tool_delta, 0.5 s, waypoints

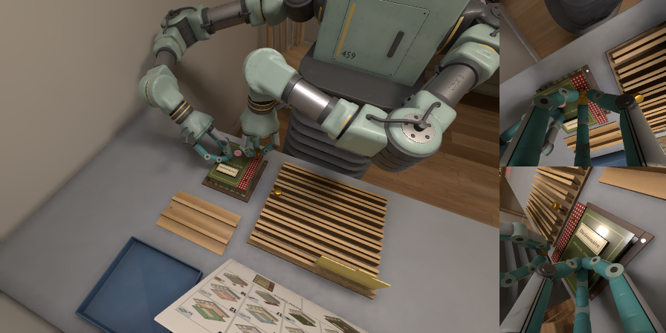R -55 538 427, 68 67 -30, -62 74 27, 0, tips 0 -9 146, 7 3 147, -6 3 146. L 32 506 424, 0 100 0, 93 0 -36, 15, tips 0 16 146, 13 -8 146, -14 -8 146. Base. Camera 588, 2 81 59, 100 -2 0

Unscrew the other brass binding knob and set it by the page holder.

R500488491t500504499i496499498m504498498 L496526502500500590485t500491496i487507493m514508492 B500500500
